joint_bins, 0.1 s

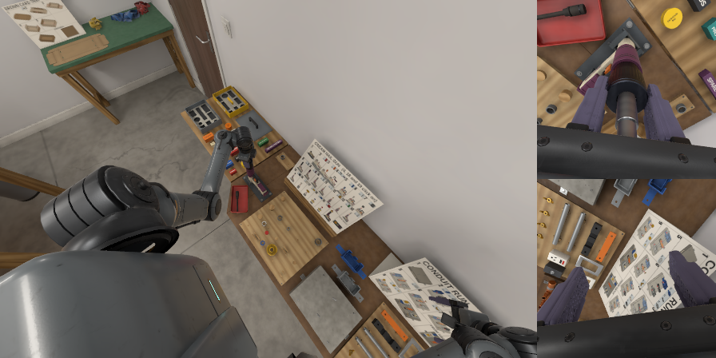R joints 19 10 9 93 16 -114 21, 511 -392 389, 0 0 -100, 74 67 0, 94. L joints 10 6 47 80 -69 -93 -30, 383 486 229, 0 0 -100, 78 63 0, 43. Torso joints 746. Base. Camera 195 48 1054, 24 33 -91, 81 -59 0

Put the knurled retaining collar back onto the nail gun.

128 128 128 128 128 128 128 255 128 128 126 129 130 127 86 92 128 128 128 128
